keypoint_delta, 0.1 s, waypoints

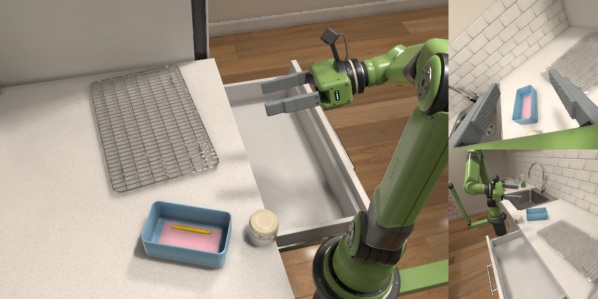R 83 547 574, -97 25 -9, 0 33 94, 84. Camera 1748, 0 77 64, 100 0 0

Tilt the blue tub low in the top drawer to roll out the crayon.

R437525493512529526501488425
